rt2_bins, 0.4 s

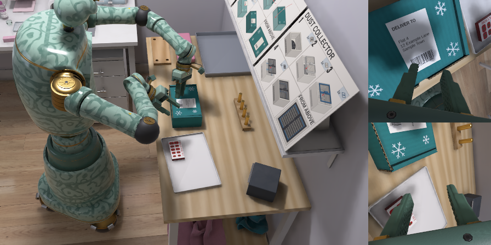R 477 -129 162, 73 -6 -68, 68 -3 73, 50. L 527 4 116, -15 -38 -91, -57 -72 40, 34. Base. Camera 323 -1259 1348, 12 66 -74, 99 -13 4

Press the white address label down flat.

0 128 128 128 128 128 128 139 130 179 157 157 89 99 106 128 128 128
